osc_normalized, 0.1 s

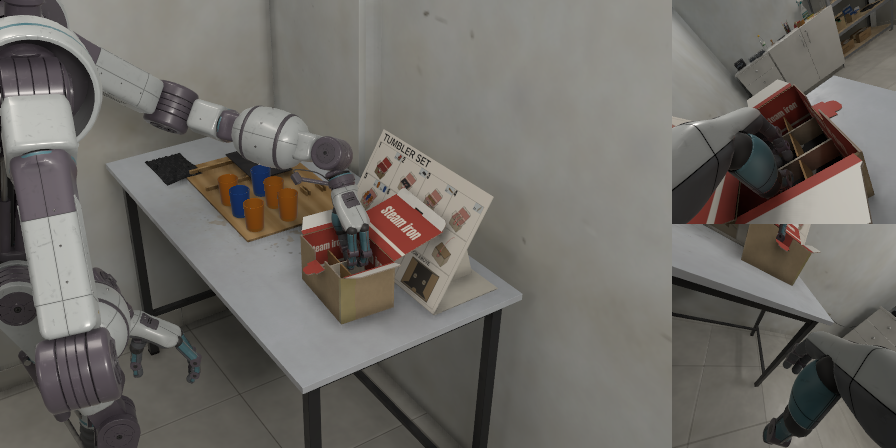R 171 -190 685, 0 1 -100, 91 -42 0, 97, tips 22 -1 153, 30 117 154, 6 117 154. L 653 -111 799, 0 -9 -100, -8 99 -9, 14, tips 21 -40 153, 34 -75 154, 9 -75 155. Base. Camera -42 -1665 1926, 33 79 -52, 92 -40 -1

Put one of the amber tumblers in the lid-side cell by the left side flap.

[0.000, 0.000, 0.000, 0.000, 0.000, 0.000, -0.64, 0.000, 0.000, 0.000, 0.000, 0.000, 0.000, 0.000, 0.000, 0.000, 0.004, 0.001, 0.101, 0.000, 0.000, 0.000, 0.76, 0.000, 0.000, 0.000, 0.000, 0.000, 0.000, 0.000, 0.000, 0.000, 0.000, 0.000, 0.000]
